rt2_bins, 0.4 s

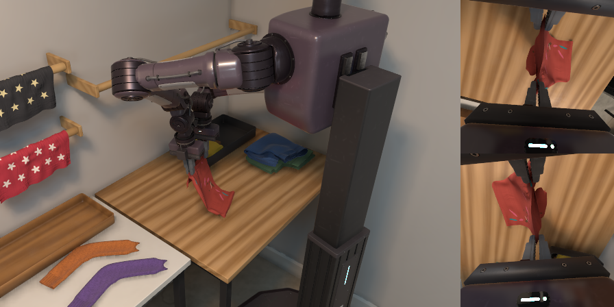R 450 90 948, -6 0 -100, 88 48 -5, 7. L 394 191 947, -2 -11 -99, -88 -48 7, 4. Base. Camera -626 895 1822, 63 -55 -54, -64 -77 3

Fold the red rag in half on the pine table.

0 128 128 128 128 128 128 243 128 128 128 128 128 128 241 128 128 128
